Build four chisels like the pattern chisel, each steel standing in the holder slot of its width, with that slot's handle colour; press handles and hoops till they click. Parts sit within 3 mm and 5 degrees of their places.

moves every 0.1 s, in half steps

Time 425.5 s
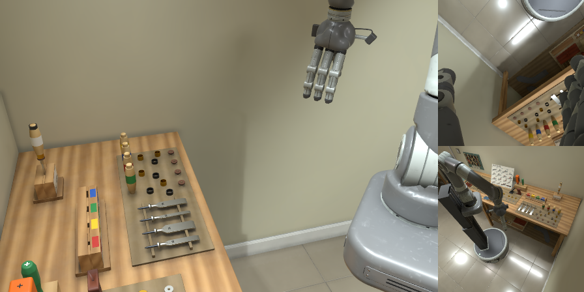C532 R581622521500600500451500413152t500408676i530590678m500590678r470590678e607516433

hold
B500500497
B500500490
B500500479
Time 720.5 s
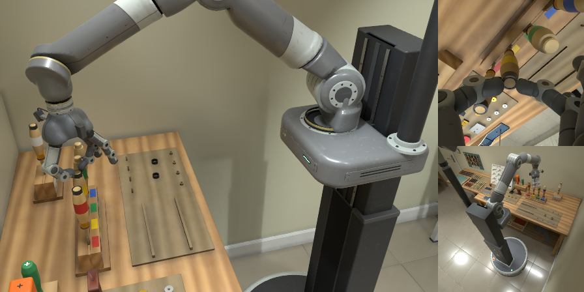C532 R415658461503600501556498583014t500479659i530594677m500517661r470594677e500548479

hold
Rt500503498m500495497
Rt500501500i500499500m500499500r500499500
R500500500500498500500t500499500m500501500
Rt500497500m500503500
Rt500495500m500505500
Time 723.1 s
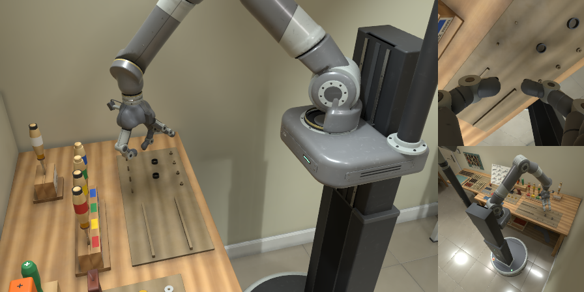C532 R443684523501600501555499583025t500474658i530625657m500523660r470625657e508542508

R533566569500500502500
R529568565e489534551
R526572558e485540548
R522568546e482540538
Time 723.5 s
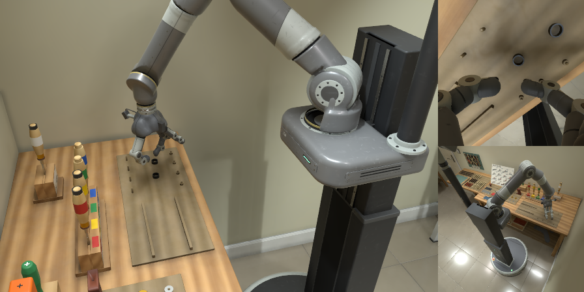C532 R449697535501600500555500583025t500474658i530625657m500523660r470625657e505550519

R512556528e482534524
R506538513e486524512
R504518503
R502504500
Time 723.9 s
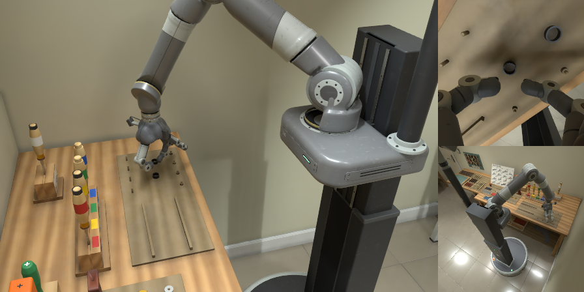C532 R450707539501600500556500583025t500474658i530625657m500523660r470625657e503555523

hold
hold
R498512500
R498526500
R500536498
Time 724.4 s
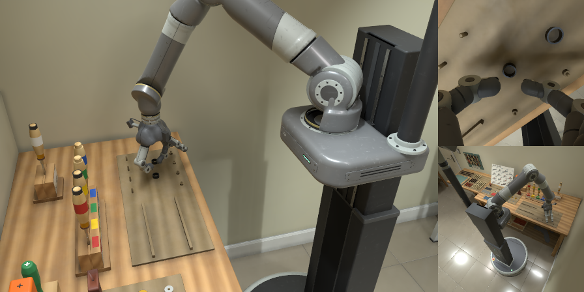C532 R450709539500600500555499583025t500474658i530625657m500523660r470625657e501557523

R500536498
R500530500
R500522500
R500516500
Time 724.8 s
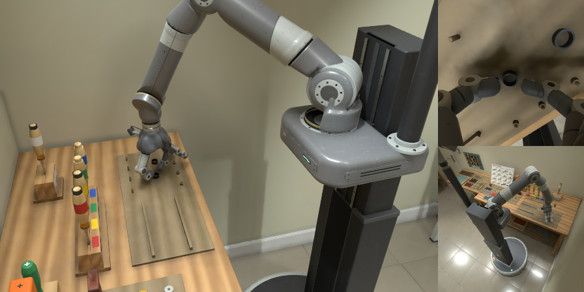C532 R450716539501600500556499583025t500474658i530625657m500523660r470625657e498562523

R500510500
hold
hold
hold
Rt500505500m500495500
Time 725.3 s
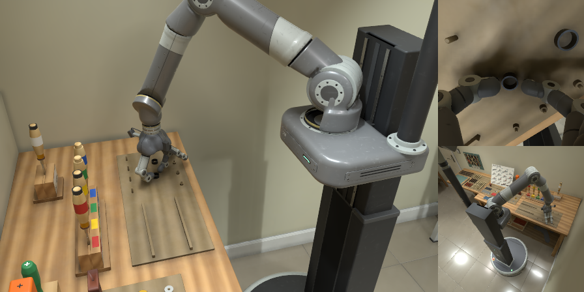C532 R450717539500600500556499583025t500474658i530625657m500523660r470625657e498563523

hold
Rm500495500
Rt500503500m500495500
Rt500503500m500495500
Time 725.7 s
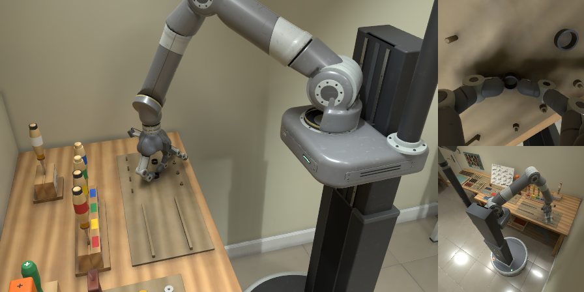C532 R450717539500600500556499583015t500479658i530625657m500518661r470625657e498563523

Rt500499499m500499499
Rt500501498i500498502m500496497r500498502
Rt500502498i500494505m500495497r500494505
R500498500t500503499i500492507m500495498r500491507
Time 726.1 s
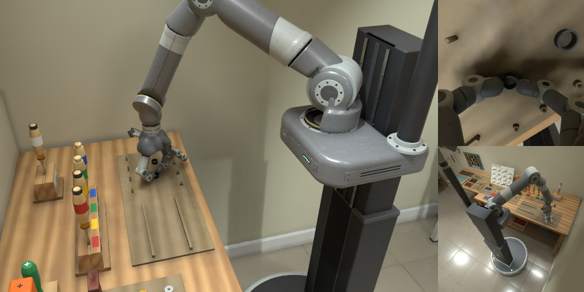C532 R450717539500600500556499583015t500478658i530621660m500517660r470621661e498563523

R500492500i500492506r500492507
R497480495i500492506r500492506
R492466487t500504498i500493505r500492506
R486448474i500492505
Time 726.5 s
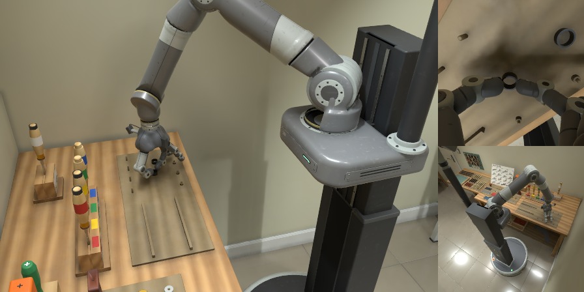C532 R449712537500600500556499583015t500478658i530612667m500517660r470611668e499560522

R477428460r500495503e518454470
R472416454i500494503r500498501e523450465
R471416449i500494503r500498501e522452461
R469416445i500494503r500497502e522456459
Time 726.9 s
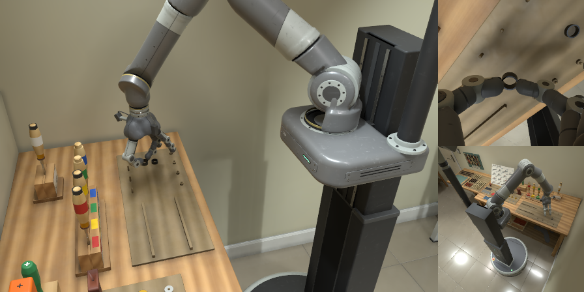C532 R443693527500600501556500583015t500478658i530603672m500517660r470607670e504549514

R467416445
R465418445
R464420442
R464422440
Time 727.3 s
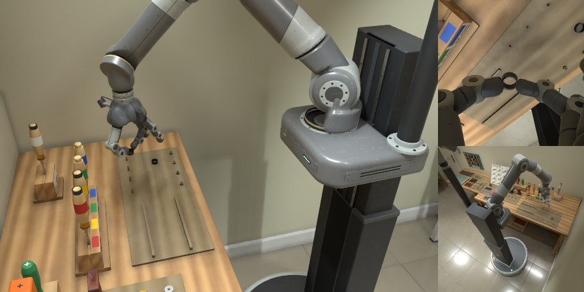C532 R436677516500600501556499583015t500478658i530601673m500517660r470604672e508541505

R464424438
R461426436498500500500
R459430432e506490475
R458434429e501496476
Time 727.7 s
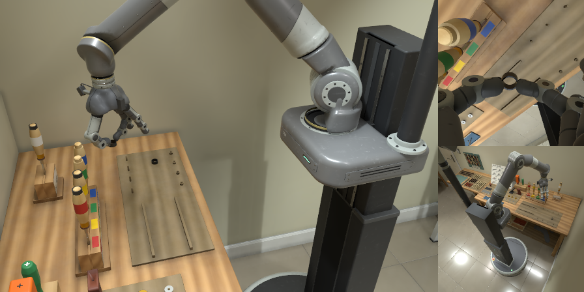C532 R427659499500600500556500583015t500478658i530600673m500517660r470604672e510538497

R456440427
R454454423
R453470419
R456490427
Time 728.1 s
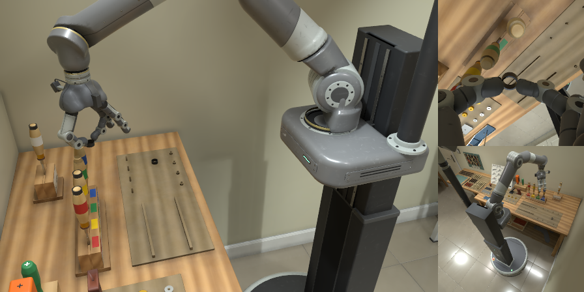C532 R417650482500600500556500583015t500478658i530600673m500517660r470604672e507540490

R467510445500500502500
R480514467
R492508487
hold
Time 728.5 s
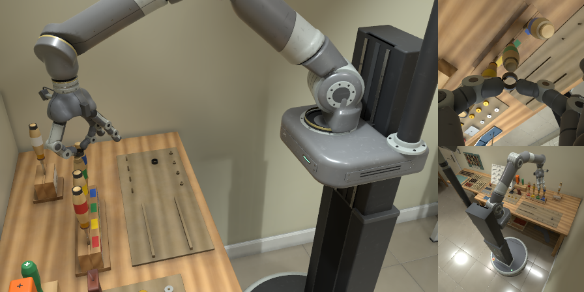C532 R413652476500600500556500583015t500478658i530600673m500517660r470604672e503544486

hold
hold
R491508509
R482516514
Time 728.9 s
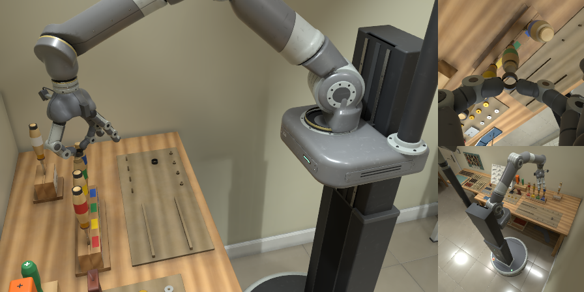C532 R412653476499600500556500583015t500478658i530600673m500517660r470604672e503545486

R486516512
R495510505498500500500
R502506500
R500508498500500500500
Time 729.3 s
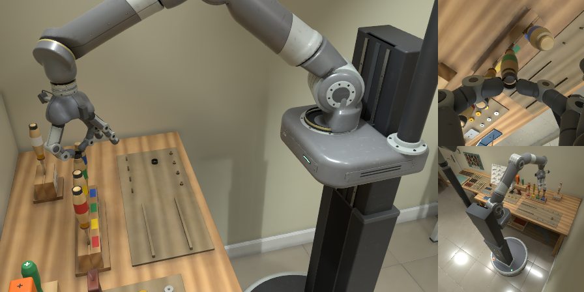C532 R410656478500600499556501583015t500478658i530600673m500517660r470604672e501547487

R500508498
R500508500
hold
hold
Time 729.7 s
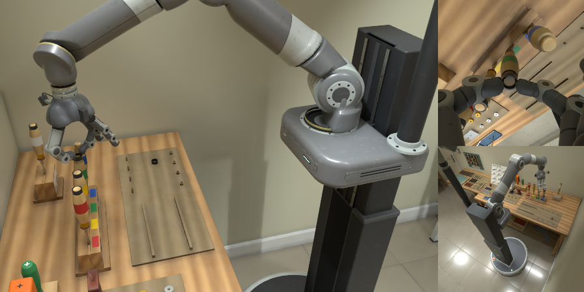C532 R410657478500600499556500583015t500478658i530600673m500517660r470604672e500548487

hold
R498504498t500509495i500504498m500487493r500503498
R498506498t500517490m500475485
R498506500t500524484i500501500m500465474r500501499
R500504500i500496502r500497501
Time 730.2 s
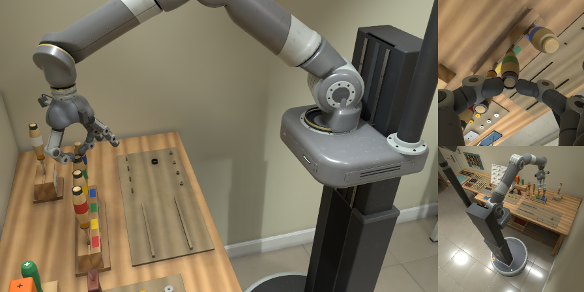C532 R410658478500600499556500583014t500478659i530604672m500516660r470606671e500548487

R502506500t500526483i500494503m500464474r500495502
R502514500t500526482i500494503r500494503
R500522500i500495502r500493504
R500530500
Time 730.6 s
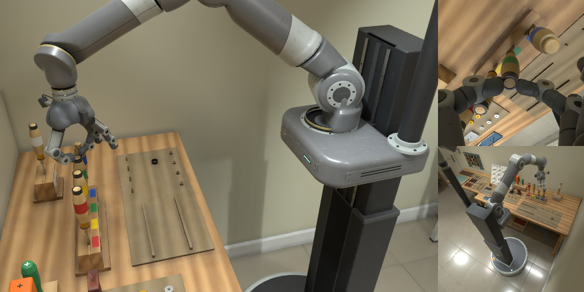C532 R410658478499600499556501583014t500479659i530597675m500517660r470600674e500548487

R502534500t500525483m500463472r500495502
R504538501
hold
hold
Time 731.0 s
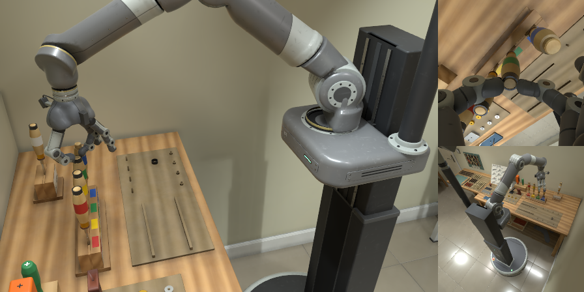C532 R410659477498600499556502583015t500479658i530595676m500517660r470594676e499549487

R502530500
R502520500
R502510502
R502500502
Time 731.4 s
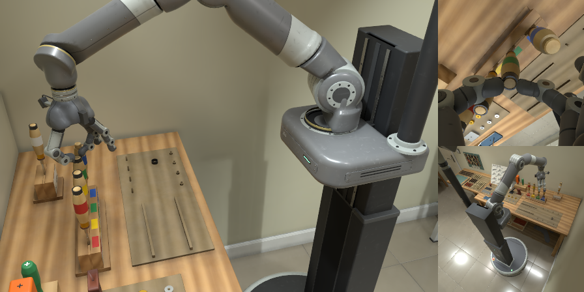C532 R410659478500600499556501583014t500479658i530595676m500517660r470594676e500548487

R502494500
R500492500
R500490500
R500490500
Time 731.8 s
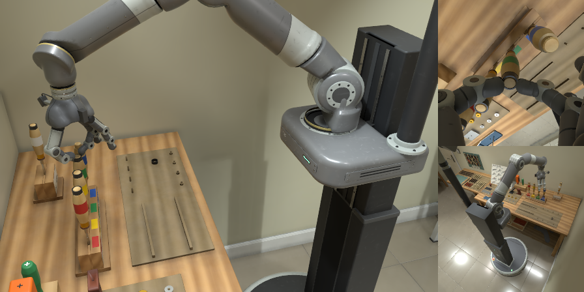C532 R410657477500600499556501583014t500479659i530595676m500517661r470594676e500548486

Re501498506
hold
hold
hold
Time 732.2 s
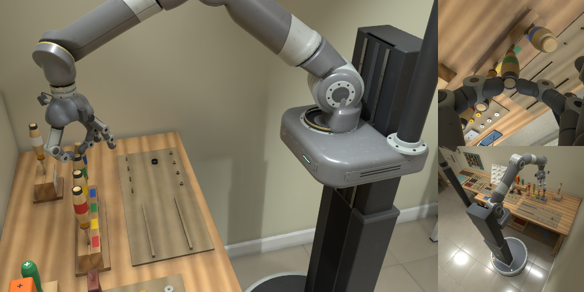C532 R410657478500600499556501583014t500479659i530595676m500517661r470594676e500548487

R500500500502500498500t500523484i500499501m500464473
R500502500503500496500t500520487i500497501m500468478r500498501
R500504500501500494500t500517489i500495502m500473482r500496502
R500504500t500514492i500495502m500478486r500495502
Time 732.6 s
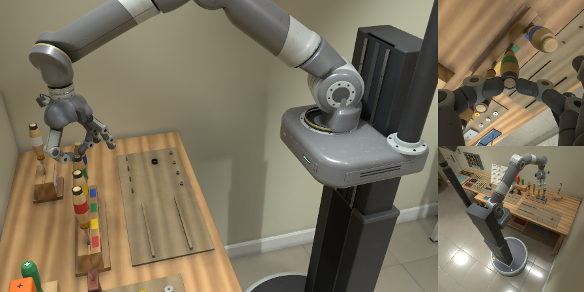C532 R410657478503600500556498583014t500479659i530591677m500516662r470592677e499549487

R500504500500500498500t500511494m500483490
R500504500t500508495i500501500m500486492r500499500
Ri500503499m500488493r500502499
R500500500t500507496i500503499m500489493r500504499
Rt500506496i500503499m500490494
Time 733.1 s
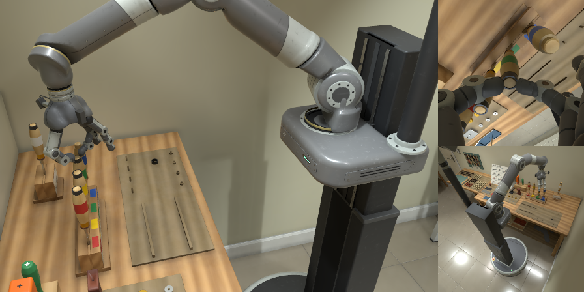C532 R410658478503600500556498583014t500479659i530592677m500516661r470593677e498550487

Rt500506497r500502499
Rt500504498m500493496
Rt500502499i500499500m500498499
Rt500499500m500501500r500499500
R500500500500498500500t500498500m500502500r500499501
Rt500496500m500504500
Rt500495500i500502499m500506500r500502499
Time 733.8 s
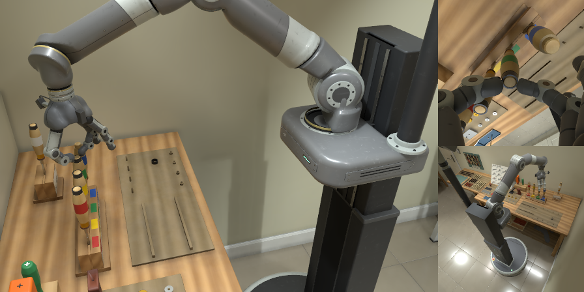C532 R410658478503600500555498583018t500477659i530593677m500518661r470593677e498550487

Rt500497499i500515493m500506499r500516491
Ri500517491r500524486
Rt500500499i500522486m500501499
R502490502i500516489r500516489
